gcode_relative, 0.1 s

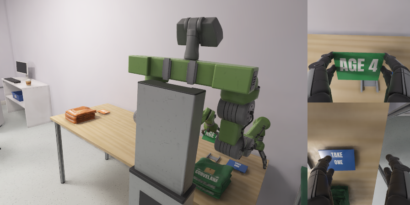R 535 -262 75, -11 0 -99, 0 -100 0, 126, tips 19 -74 147, 18 74 146, -18 74 147, -18 -74 147. L 574 24 153, 65 0 -76, 0 -100 0, 113, tips 19 65 148, 18 -65 148, -18 -65 148, -18 64 148. Base. Camera -682 -357 733, 77 57 -29, 61 -79 6

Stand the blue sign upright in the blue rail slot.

T1 G91 G1 X-0.5 Y4.6 Z-0.8
T2 G91 G1 X3.1 Y1.3 Z3.8 A-0.1 B-3.7 C0.0 S98.5
